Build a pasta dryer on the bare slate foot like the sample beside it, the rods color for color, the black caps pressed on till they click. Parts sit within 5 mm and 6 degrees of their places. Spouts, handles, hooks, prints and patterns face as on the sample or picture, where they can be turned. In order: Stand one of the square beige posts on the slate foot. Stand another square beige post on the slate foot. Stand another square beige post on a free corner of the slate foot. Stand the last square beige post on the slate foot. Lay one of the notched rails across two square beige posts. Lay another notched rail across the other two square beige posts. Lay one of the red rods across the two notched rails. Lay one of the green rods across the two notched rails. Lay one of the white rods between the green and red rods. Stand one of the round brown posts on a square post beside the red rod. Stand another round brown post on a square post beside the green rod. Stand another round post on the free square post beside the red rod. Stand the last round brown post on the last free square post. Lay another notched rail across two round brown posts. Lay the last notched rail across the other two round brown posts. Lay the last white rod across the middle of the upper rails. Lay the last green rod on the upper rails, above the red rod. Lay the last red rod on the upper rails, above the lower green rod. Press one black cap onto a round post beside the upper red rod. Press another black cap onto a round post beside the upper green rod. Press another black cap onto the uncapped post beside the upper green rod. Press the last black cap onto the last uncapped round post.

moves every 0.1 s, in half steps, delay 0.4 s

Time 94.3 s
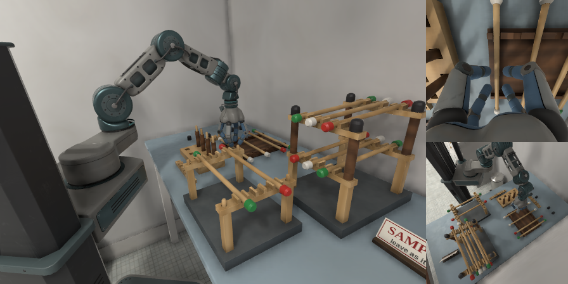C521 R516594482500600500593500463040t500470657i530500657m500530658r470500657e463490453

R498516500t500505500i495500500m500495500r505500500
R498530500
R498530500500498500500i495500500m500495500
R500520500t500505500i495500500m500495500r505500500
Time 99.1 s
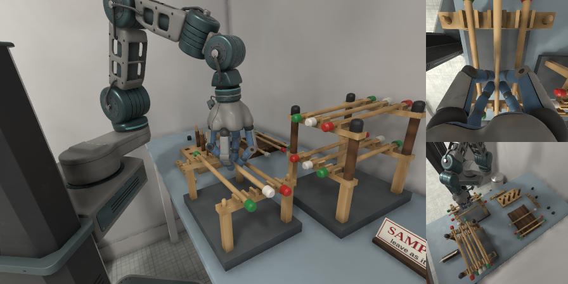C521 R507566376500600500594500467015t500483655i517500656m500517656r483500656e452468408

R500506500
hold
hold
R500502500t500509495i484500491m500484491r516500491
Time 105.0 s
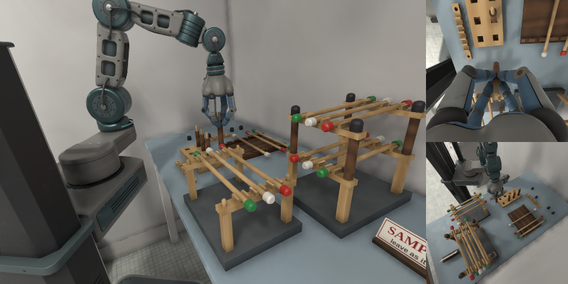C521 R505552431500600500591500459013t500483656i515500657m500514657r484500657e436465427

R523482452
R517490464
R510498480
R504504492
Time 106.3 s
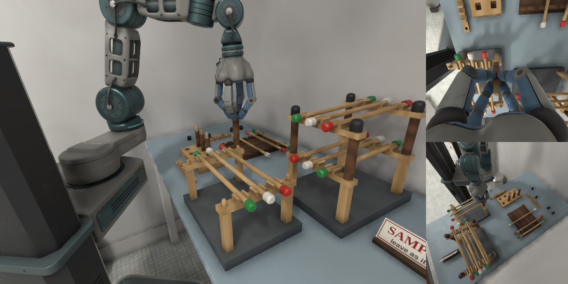C521 R515543410500600500591500459013t500483656i515500657m500514657r484500657e444465421

R500522502
R498526502
R498526502
R500518502
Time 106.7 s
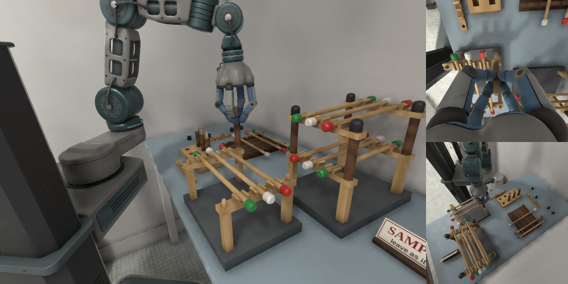C521 R515546410502600498591498459013t500483656i515500657m500514657r484500657e445465421

R500514500
hold
hold
R500510500t500515492i475500484m500475484r524500485
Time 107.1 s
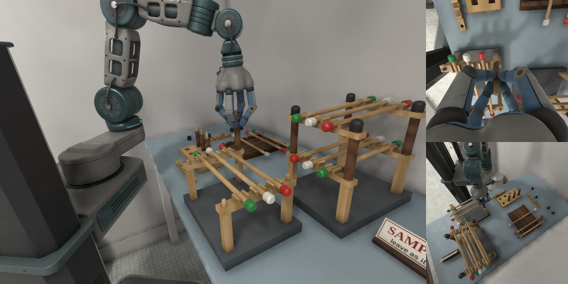C521 R515549410502600498591497459013t500483656i515500657m500514657r484500657e445465421

R500504500t500505498i491500496m500491496r509500496
R500502500502500502500t500499500i501500500m500501500r499500500
R500498500504500504500t500497500i503500500m500503500r497500500
R500490500t500495500i505500500m500505500r495500500
R500478500t500489500i513500499m500514499r489500499
R500458500t500489501i511500500m500512500r490500500
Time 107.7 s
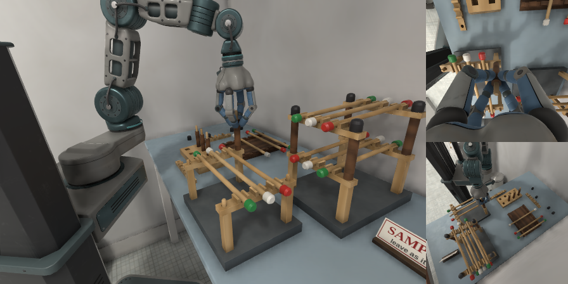C521 R515548410501600499591498459015t500482656i516500657m500515657r483500657e445465421

R500442500t500495501i508500500m500509500r493500500
R500440502
R496448508
R490464524
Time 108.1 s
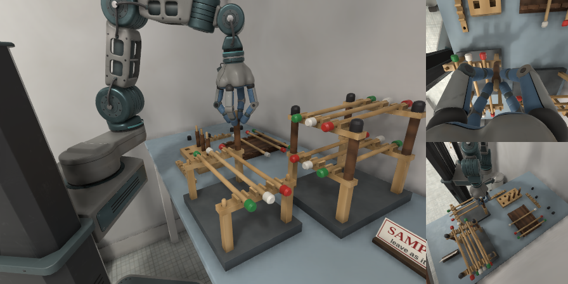C521 R515543410500600500591500459035t500472656i526500657m500526657r474500657e445465421

R481486540
R471510560
R463528573
R461542579
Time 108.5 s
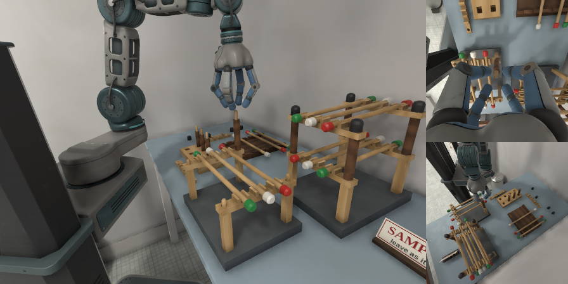C521 R514532412500600500591500459039t500471657i529500657m500529657r471500657e442464422

R463552579
R463556579
R463558577
R463558575
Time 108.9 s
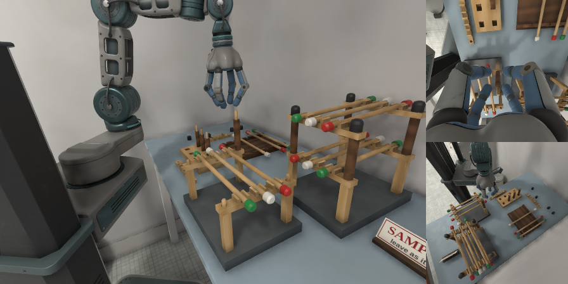C521 R507537427500600500591500459039t500471657i529500657m500529657r471500657e435464426

R463558575
R463558575
R463556575
R467550568
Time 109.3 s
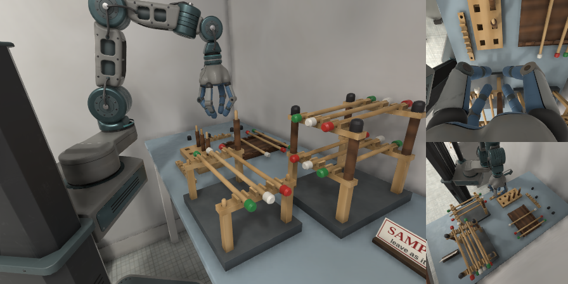C521 R499550444500600500591500459039t500471657i529500657m500529657r471500657e431464430

R473542558e498516526
R479534544
R484528532
R492520518
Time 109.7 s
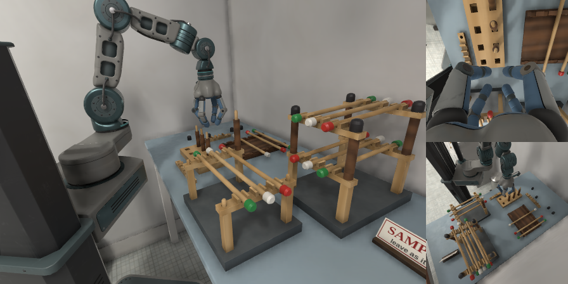C521 R491562460500600499591500459039t500471657i529500657m500529657r471500657e431466435

R498512506
R500506500
hold
hold
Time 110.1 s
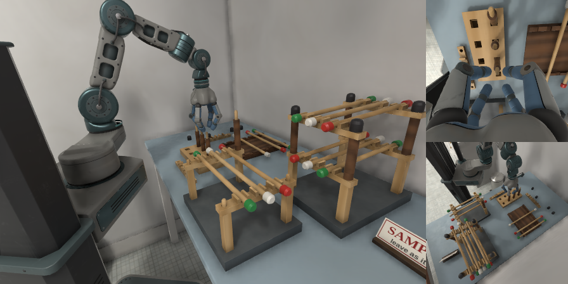C521 R488569467500600500591500459039t500471657i529500657m500529657r471500657e431468439

hold
R500518500t500504500i495500500m500495500r504500500
R500538500
R500552502t500504500m500495500
R502554502t500504500i495500500m500495500r504500500
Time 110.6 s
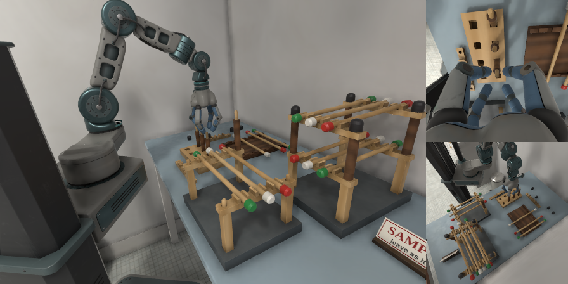C521 R488569467500600500591500459039t500471657i529500657m500529657r471500657e432469439

R500540500t500504500i495500500m500495500r504500500
R500524500t500504500i495500500m500495500r504500500
R500510500t500504500i495500500m500495500r504500500
R500504500t500504500i495500500m500495500r504500500
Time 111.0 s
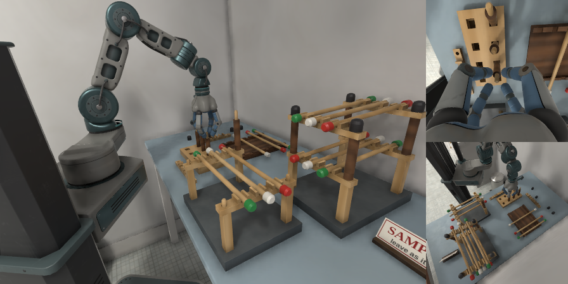C521 R488578468500600500591500459030t500475657i525500657m500525657r475500657e436471441

R500498500t500504500i495500500m500495500r504500500
R500492500t500505500i495500500m500495500r504500500
R500484500t500499500i500500499m500500499r504500500
R500474500t500508496i487500493m500487493r511500494
